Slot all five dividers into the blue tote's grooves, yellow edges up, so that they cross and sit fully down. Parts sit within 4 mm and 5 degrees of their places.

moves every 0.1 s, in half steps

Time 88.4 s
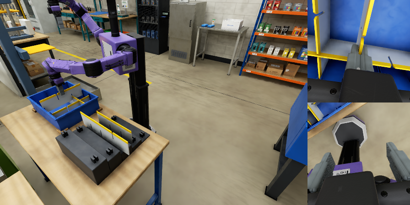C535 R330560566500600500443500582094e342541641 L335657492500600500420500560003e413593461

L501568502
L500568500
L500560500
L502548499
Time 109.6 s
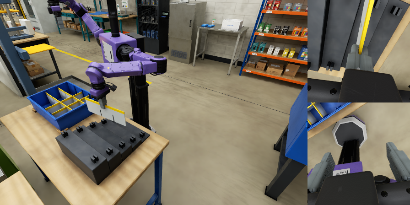C535 R330560566500600500443500582094e343541641 L425640434501600500546500589003e502591464

L401468566502464499500
L400474569502464499500
L400482569502464499500
L398488568502462499500e395538457
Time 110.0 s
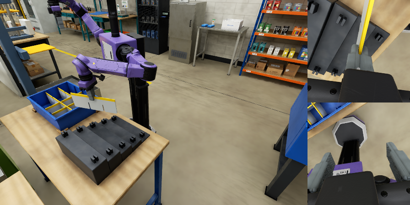C535 R330560566500600500443500582094e343541641 L406635447502600501524499597003e487597454

L398494568502462499500
L397498571502462499500
L397500571500462500500
L399500570500462500500e389506489
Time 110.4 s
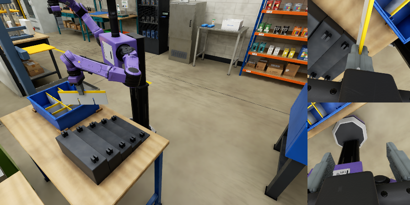C535 R330560566500600500443500582094e343541641 L386634459503600502500498600003e465601448

L399500570500462500500e385504498
L399500570502462499500e388496506
L399502570502462499500e388494514
L398500568500460500500e390488523
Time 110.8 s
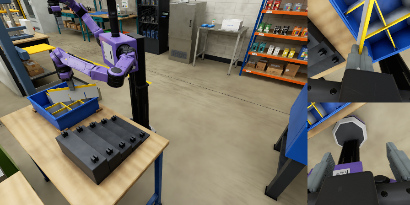C535 R330560566500600500443500582094e343541641 L369634471503600503479498598003e443601448

L399500570500462500500e390488531
L398500568500462500500e392484540
L398502568502462499500e396482547
L398502568502462499500e399484556
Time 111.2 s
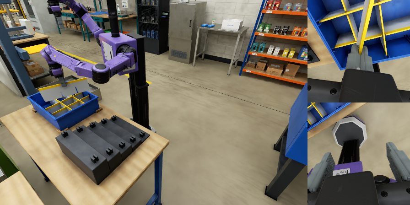C535 R330560566500600500443500582094e343542641 L348634485504600504452498588003e422598455

L398502568500462500500e402488564
L398500568500462500500e406488575
L400504567499462498500e410482584
L404506563499464498500e419488591
